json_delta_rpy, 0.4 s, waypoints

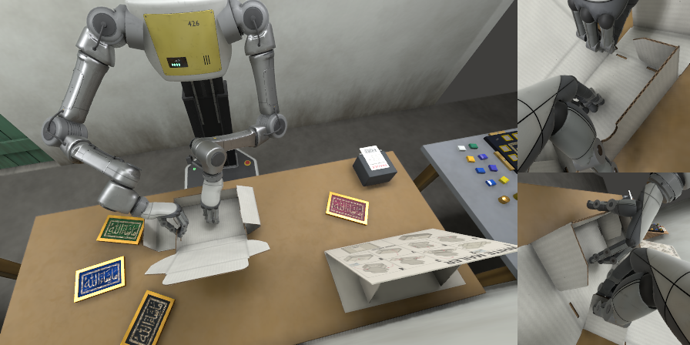R 645 -103 55, 47 17 -86, -23 97 7, 0, tips 17 44 134, 23 59 135, 6 56 135, -11 55 130. L 547 15 28, -18 5 -98, -95 25 19, 104, tips 9 12 132, 25 -113 135, 6 -107 134, -11 -114 132. Base. Camera 983 130 877, -55 8 -83, 14 99 0

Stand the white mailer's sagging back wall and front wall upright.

{"right": {"position": {"x": -21.6, "y": 0.7, "z": -24.7}, "rotation": {"roll": 3.1, "pitch": -13.3, "yaw": -0.1}, "thumb": {"thumb_x": 0.5, "thumb_y": 19.0, "thumb_z": -7.6}, "index": {"index_x": -1.4, "index_y": -12.6, "index_z": -5.6}, "middle": {"middle_x": -0.2, "middle_y": -4.7, "middle_z": -2.4}, "ring": {"ring_x": -0.2, "ring_y": -1.3, "ring_z": -0.4}}, "left": {"position": {"x": -1.7, "y": 1.3, "z": -8.6}, "rotation": {"roll": 0.2, "pitch": 1.5, "yaw": 0.1}, "thumb": {"thumb_x": 0.0, "thumb_y": -3.3, "thumb_z": 1.1}, "index": {"index_x": -0.1, "index_y": 0.6, "index_z": 0.6}, "middle": {"middle_x": 0.0, "middle_y": -12.3, "middle_z": 1.2}, "ring": {"ring_x": 0.0, "ring_y": 0.6, "ring_z": 0.0}}}
